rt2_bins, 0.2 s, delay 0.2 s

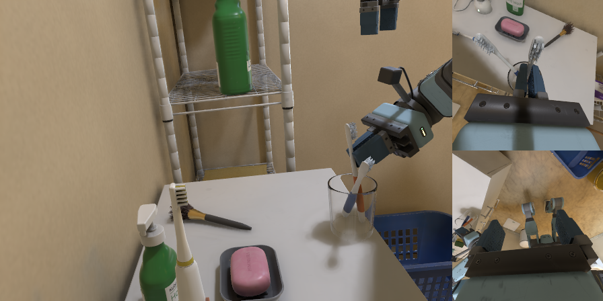R 577 97 315, 0 0 -100, 0 -100 0, 94. L 441 476 138, 44 76 -48, 86 -50 0, 7. Camera 188 1018 378, 68 -65 -34, -71 -69 -11

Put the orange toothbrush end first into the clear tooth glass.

0 128 128 128 128 128 128 0 128 128 128 128 128 128 195
